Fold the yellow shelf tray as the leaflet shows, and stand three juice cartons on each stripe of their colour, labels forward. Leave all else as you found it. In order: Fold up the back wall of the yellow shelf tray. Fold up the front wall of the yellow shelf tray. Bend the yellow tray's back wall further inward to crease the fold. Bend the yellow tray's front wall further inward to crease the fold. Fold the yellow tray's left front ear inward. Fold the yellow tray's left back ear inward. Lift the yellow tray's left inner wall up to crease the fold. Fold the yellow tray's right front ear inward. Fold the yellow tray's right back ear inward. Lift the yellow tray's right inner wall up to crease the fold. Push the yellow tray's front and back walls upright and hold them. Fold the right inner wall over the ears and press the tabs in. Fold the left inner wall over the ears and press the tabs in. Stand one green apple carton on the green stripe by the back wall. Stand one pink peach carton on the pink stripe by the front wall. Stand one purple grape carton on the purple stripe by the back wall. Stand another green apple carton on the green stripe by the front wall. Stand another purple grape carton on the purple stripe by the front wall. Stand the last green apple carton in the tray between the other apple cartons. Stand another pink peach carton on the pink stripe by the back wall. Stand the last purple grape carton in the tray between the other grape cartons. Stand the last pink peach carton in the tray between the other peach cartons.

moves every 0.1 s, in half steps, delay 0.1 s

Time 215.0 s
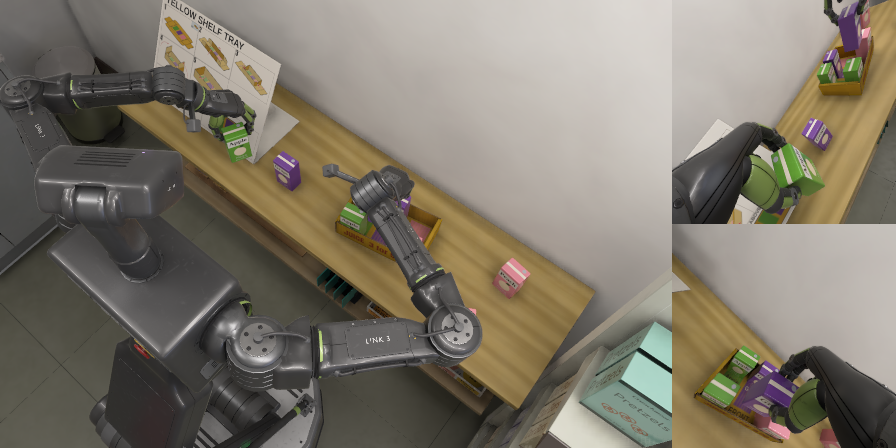C562 R523777414500600500549500587035t515521624i524570626m506570625r490543556l478542551e544735323 L436778463500600500407500463051t515486624i524421626m506421625r490457556l478458551e336732448

R503534496
R504550498498500501500
R504552498
R501548497e497516499
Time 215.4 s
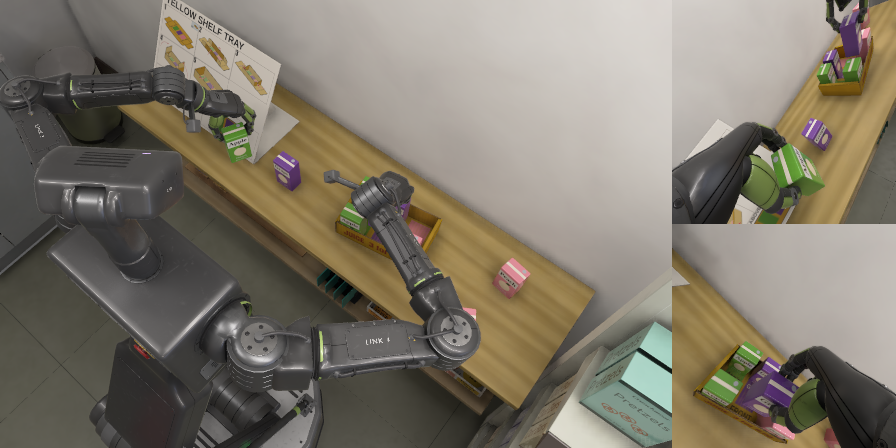C562 R524784414500600499549501587035t515521624i524570626m506570625r490543556l478542551e543738322 L435778463500600500407500463051t515486624i524421626m506421625r490457556l478458551e336732448

R497542495
R496544493
R495552489
R497550488
